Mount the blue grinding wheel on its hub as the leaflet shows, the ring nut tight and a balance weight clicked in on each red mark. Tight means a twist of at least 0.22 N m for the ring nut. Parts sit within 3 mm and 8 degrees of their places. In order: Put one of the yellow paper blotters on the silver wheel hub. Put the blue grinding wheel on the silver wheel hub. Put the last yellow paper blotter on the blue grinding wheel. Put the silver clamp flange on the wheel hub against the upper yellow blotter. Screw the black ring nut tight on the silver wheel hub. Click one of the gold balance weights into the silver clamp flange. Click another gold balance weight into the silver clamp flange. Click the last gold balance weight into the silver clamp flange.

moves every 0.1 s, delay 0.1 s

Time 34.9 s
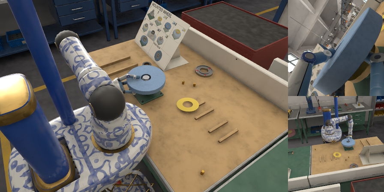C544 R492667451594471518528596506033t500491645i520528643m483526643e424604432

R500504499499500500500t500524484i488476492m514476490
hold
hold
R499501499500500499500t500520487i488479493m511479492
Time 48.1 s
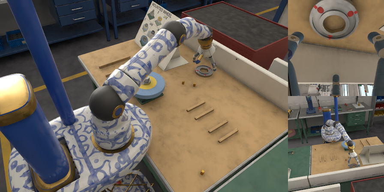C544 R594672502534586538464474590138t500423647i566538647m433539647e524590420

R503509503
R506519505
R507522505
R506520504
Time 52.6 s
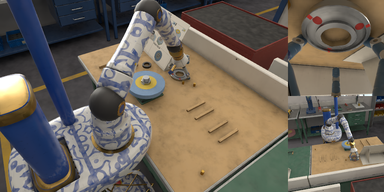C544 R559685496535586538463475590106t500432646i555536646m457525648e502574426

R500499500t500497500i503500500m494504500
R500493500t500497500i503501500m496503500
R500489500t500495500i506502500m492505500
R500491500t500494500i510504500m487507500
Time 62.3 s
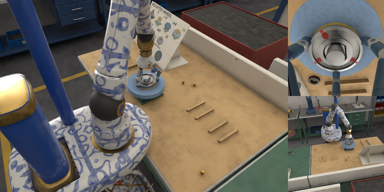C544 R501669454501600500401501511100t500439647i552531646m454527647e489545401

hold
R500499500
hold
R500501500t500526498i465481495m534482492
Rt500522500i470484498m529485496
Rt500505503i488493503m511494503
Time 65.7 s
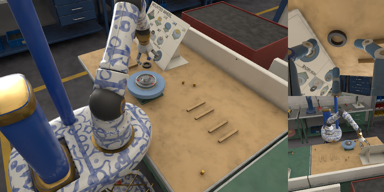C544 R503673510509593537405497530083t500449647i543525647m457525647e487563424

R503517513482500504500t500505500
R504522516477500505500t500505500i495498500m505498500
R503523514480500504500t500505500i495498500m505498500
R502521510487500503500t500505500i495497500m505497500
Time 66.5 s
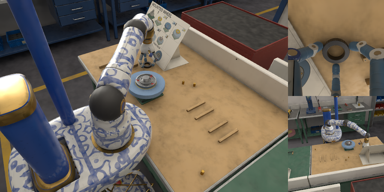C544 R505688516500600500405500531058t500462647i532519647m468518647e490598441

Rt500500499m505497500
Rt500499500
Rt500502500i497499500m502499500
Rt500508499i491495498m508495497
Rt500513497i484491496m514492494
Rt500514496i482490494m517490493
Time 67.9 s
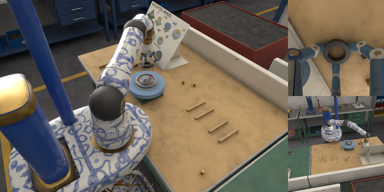C544 R505689517501600500405500531052t500466646i532518646m473515646e490598441

R499480496
R499471483500496500500
R499465468500490500500
R498462456499482500500
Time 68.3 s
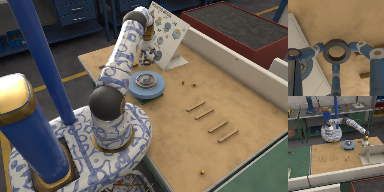C544 R505679511501600501404500526052t500466646i532518646m473515646e490589438

R498462450499475501500
R498465447499469501500
R498469444499464500500e502454456
R497474442498462500500e500460455
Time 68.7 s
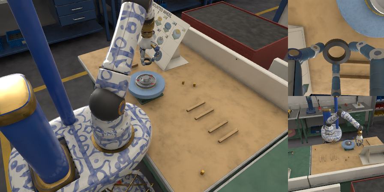C544 R503664489500600502401501486052t500466646i532518646m473515646e493563421

R497480441498463500500i483491494m515492494e500465455
R498488441498471500500e497471457
R498495444498480501500e494478462
R498504460499488501500e496487477
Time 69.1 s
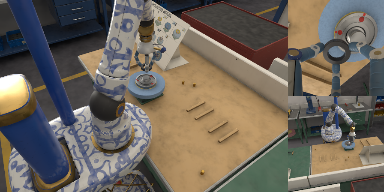C544 R502657463501600501419502441052t500466646i532518646m473516646e491546401

R499510478e500496492
R500507491
R500502497
R500499499499500500500
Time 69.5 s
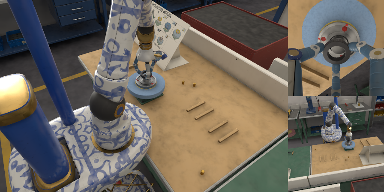C544 R501660455500600501424501436052t500466646i532518646m473516646e490543394

R500499500
hold
R500500500
R499502499
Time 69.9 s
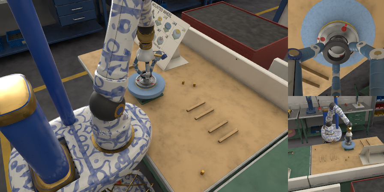C544 R501660455500600500424500436052t500466646i532518646m473516646e490543395

R499505498
R499507498
R499507499
R500508499
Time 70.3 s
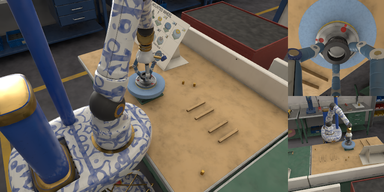C544 R501662454500600500424500436052t500466646i532518646m473515646e491543396

R500510499
hold
Ri482492495m514492495
hold
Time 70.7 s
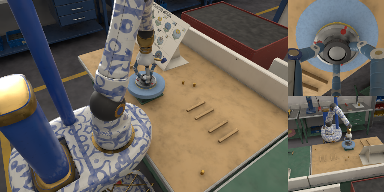C544 R501664454500600500424500436052t500466646i533518646m474516646e492544397

hold
R499501501500512500500
R499501501500534500500
R499501501500548500500t500513496m512491496
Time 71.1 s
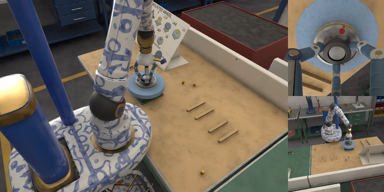C544 R501665454500600500415500448052t500466646i533518646m474516646e491544397

R499501501500553500500
R498501501500554500500
R498501501500554500500
R498501501500553500500
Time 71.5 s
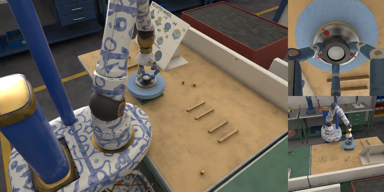C544 R502665454501600501403501525052t500464646i532517646m473514646e487544399

R498501501500553501500
R498501501500554501500i484494495m514495495
R498501501500554500500
R497502501500554500500
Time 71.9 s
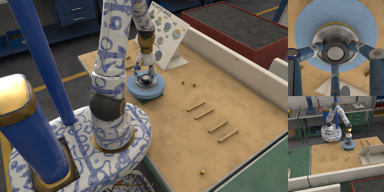C544 R502665454501600500452500588052t500464646i530518646m472513646e483544400

R497501501500554501500
R497501501500553501500t500516495i487493495m517496495
R497501502501553500500
R497501502501554500500i488491495
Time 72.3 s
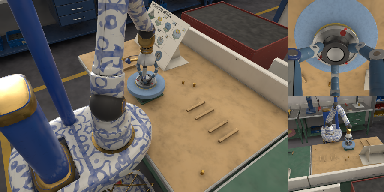C544 R502665453501600499531500595052t500464646i529519646m471514646e479544402

R497501502501554500500
R497500502501554500500
R497500503501554500500i489489496m518495495
R497501503501554500500
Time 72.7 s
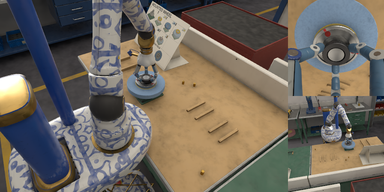C544 R502665453501600499591500542052t500466646i529520646m471516646e474544403

R497501503501553500500
R497500503501553500500
R498500503501554500500t500512497i486488495m516491495
R498501503501554500500
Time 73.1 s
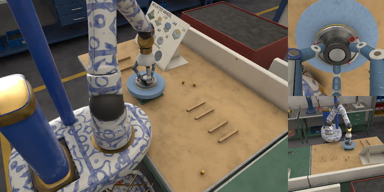C544 R501665453500600499593499462052t500468645i531520646m472519646e469545405

R498501503501553499500i485488494m516488495
R499500503501541499500
R499500502501520500500
hold
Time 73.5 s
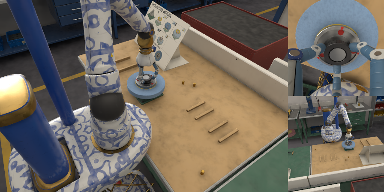C544 R501665453500600500549500413052t500468646i531520646m473519646e464547407

Rt499510496i483488493
hold
R502501501500495500500t500505499i491494498m508494498
R506501501500487500500t500500501i500500501m501500500
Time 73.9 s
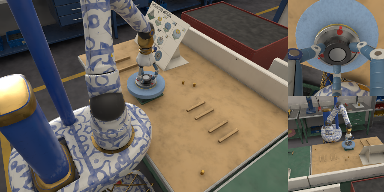C544 R501665453500600500548500413052t500468646i531520646m473519646e464547407

R515500501501481500500t500499500i502500500m500501500
R527501503501479500500i503501500m501502500
R533501501500479500500t500502499i504502500m502501499
R532500496500479500500t500504499i503502500m502500499
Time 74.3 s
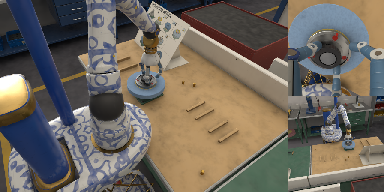C544 R509665454500600500571500430062t500458647i532520646m469521647e469547408

R524500487500479500500t500502499i505502500m495502500
R514500481500478500500t500502499i503501500m494501500
R503500478500477500500t500500499i501500500
R492499479500477500500i500499500
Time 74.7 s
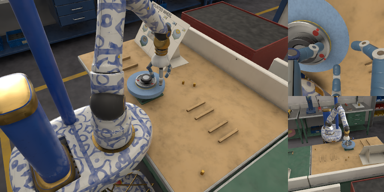C544 R519665450500600500589500454062t500466645i536522646m466521647e476547408

R485500486500477500500t500489502
R480501494499477500500t500486503
R476502503499478500500t500483503
R473502514500479500500t500480504
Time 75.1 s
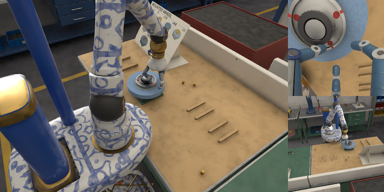C544 R513665444500600500599500487060t500470644i537521646m464521647e477544401

R477501525500479500500t500479504
R485501531500479500500t500489501
R492501530500480500500t500499500
R498500530501480500500t500507499
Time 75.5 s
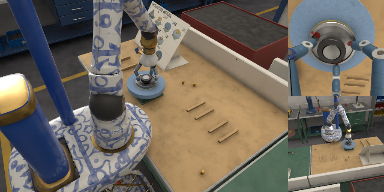C544 R505665454500600500598500520074t500448647i537521646m464521647e475545404

R505500529501479500500t500510499
R513500524500479500500
R518499515500480500500e510508510
R520499505501480500500t500505500e511504504
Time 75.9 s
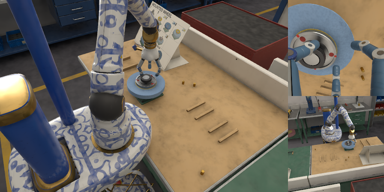C544 R508665466501600499587500550070t500455647i537521646m464521647e478550411

R519500495501479500500
R516500485500478500500
R508500481500478500500t500494501
R498501478500478500500t500490502
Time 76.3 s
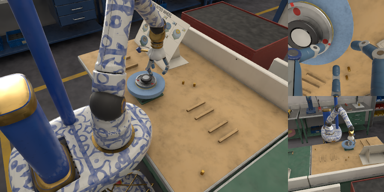C544 R515665465501600500567499574062t500467645i537521646m464521647e483550411

R487501478500478501500t500488502
R477501481499479501500t500484503
R466501489499480500500t500481503
R462501499500480500500t500485501
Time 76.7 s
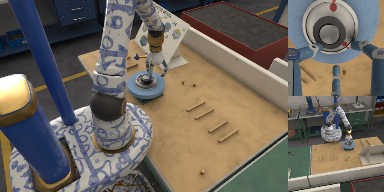C544 R511665456500600500539500592068t500458647i537521646m464521647e484546405

R466501506500480500500t500496500
R471500511500480501500t500501500
R476500516500480501500t500504500
R484500521500480500500t500507500
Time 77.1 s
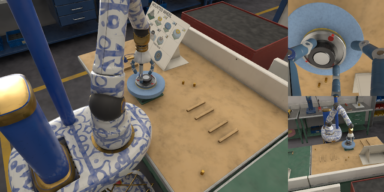C544 R496665460500600500507500600074t500449647i537521646m464521647e480545404

R493500522500480500500t500508499
R503500521501479500500t500510499
R513500515501478500500t500509499
R519500507500479501500t500503500
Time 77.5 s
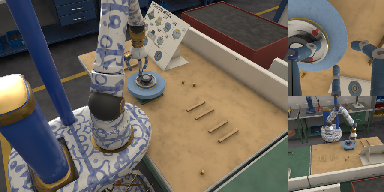C544 R493665469501600500476500597066t500461646i537521646m464521647e480548409

R519500498500479501500
R518500490500479500500t500495501
R514500481500479500500t500493501
R507501472500479500500t500490501
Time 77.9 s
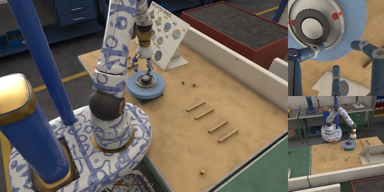C544 R501665468500600500446500584062t500467645i537521646m464521647e486549409

R497501466500479500500t500488502
R486501465499480501500t500488502
R477500470499481501500t500496501
R475501477499481500500t500503500
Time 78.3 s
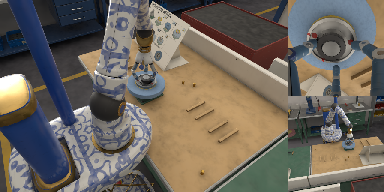C544 R499665456501600501421500562073t500449647i537521646m464521647e488545401

R474501485499480500500t500508500
R472500494500480501500t500510499
R475499504500479501500t500513499
R482500514500478500500t500515498e496503507
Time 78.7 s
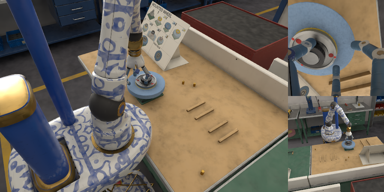C544 R488666449500600500407501536074t500448647i537521646m464521647e484542397

R491500522501478500500t500513498e500505510
R501500521500477501500e506506511
R509500514500478501500t500499501e510506508
R515500509500479500500t500497501
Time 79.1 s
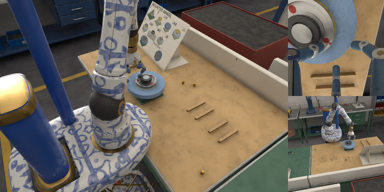C544 R485665457500600500400500503063t500465645i537521646m464521647e484544400

R521500504500479500500t500495501
R525500494500479500500t500493501
R528500487501484500500t500493501
R529500483500493500500t500494501
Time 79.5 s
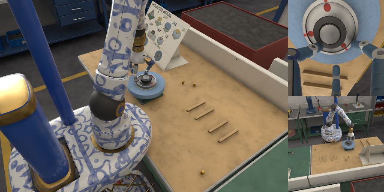C544 R494665458500600500404500471066t500461646i537521646m464521647e490546401

R523500485t500497501
R510500493t500499501
Rt500501500
hold
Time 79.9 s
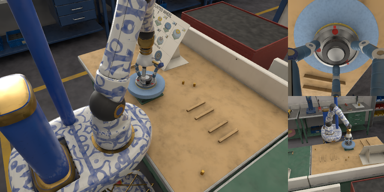C544 R501666453500600500405500468069t500456647i537521646m464521647e493545397

hold
Rt500506500i495497500m505497500
Rt500511500i490494500m510494500
Rt500512500i490494500m510493500
Rt500506500i490494500m511493500
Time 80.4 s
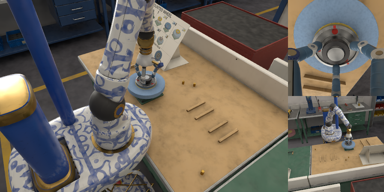C544 R501666453500600500405500468059t500462647i533519647m468519647e493545397

Rt500504499i497498499m502499499
Rt500508497i491494497m507496497
Rt500514495i485491494m512493494
Rt500515495i483490493m514492494
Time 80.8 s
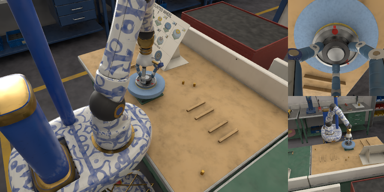C544 R501666453500600500405500468053t500464647i531518647m473516647e493545397

hold
Rt500514496i484489494
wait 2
R500499500500513500500
R500499500500525500500
R500499500500529500500
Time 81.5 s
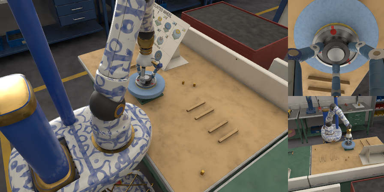C544 R502666453500600500402500482052t500464647i531518647m473516646e493545397

R501499500500529500500
R501499500500529500500
R500499500500529500500
R500499500500529500500
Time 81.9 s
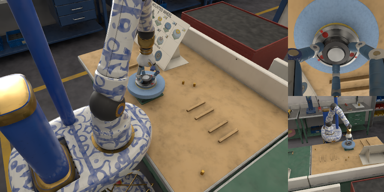C544 R502666454500600500403500526052t500464647i531518647m473516646e490545398

R501499500500529500500
R500499499500529500500
R500499499500529500500
R500499499500529500500
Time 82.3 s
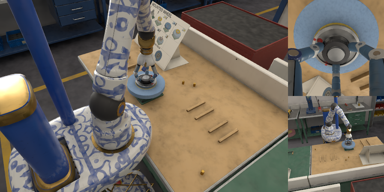C544 R502666454500600500425500566052t500464647i531518647m473516646e488544399

R500499499500529499500
R500499499500529500500
R500499499500529500500
R500499499500529500500i485488494m514493495
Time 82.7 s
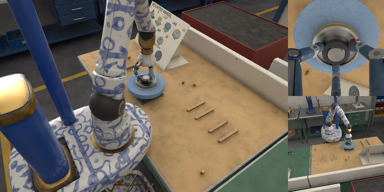C544 R503666453500600500461500592052t500465647i530518647m473516646e486544400

R500499499500529500500
R500499499500529500500
R499499499500528499500
R499499499500529499500
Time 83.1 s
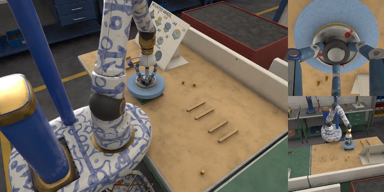C544 R503666453500600500505500600052t500465647i531518647m473516646e483544401

R499499499500529500500
R499499499500529500500e491500502
R499499499500529500500
R499499499500529500500
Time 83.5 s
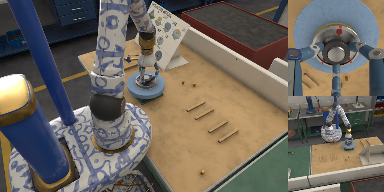C544 R503666453500600500548500588052t500465647i531518647m473516646e480544401

R499499499500528500500
R499499499500528500500
R499499499500529500500
R499499499500529499500
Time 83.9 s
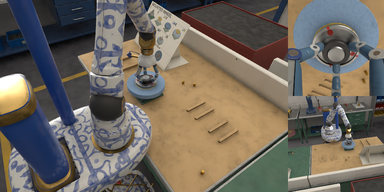C544 R503666452500600500581500558052t500465647i531518647m473516646e478544402

R498499499500529499500
R498499499500529500500
R499499500500529500500
R499499500500529500500
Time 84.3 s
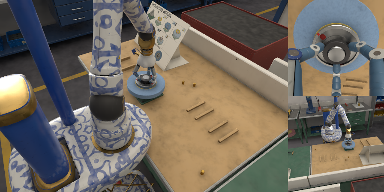C544 R502666452500600500599500516052t500465647i531518647m474517646e475544403

R499499500500529500500
R499499500500528500500
R499499500500528500500
R499499500500529500500
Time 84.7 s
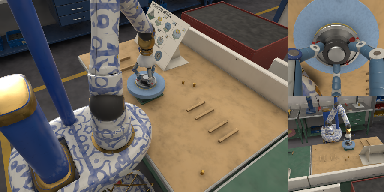C544 R502666452500600500596500472052t500465647i531518647m474517646e472545404

R499499500500529500500m512491495e489502504
R499499500500529500500
R499499500500529500500
R499499500500529500500
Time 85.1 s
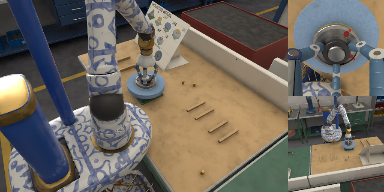C544 R502666452500600501574500433052t500465647i531518647m474517646e468545405

R499499500499527499500
R499499500500516500500
R499499500500505500500
hold
